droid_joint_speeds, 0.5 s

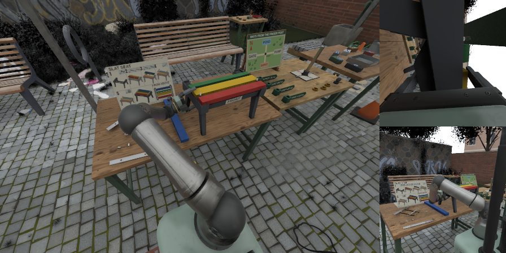R joints -32 62 -39 92 -72 81 52, 604 -162 198, 2 -96 28, -1 28 96, 110. Torso joints 390. Camera 5 120 679, 62 -25 -75, -37 -93 0

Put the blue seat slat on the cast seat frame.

[0.08, -0.29, 0.14, 0.05, 0.16, -0.26, -0.18, 0.00, -0.002]
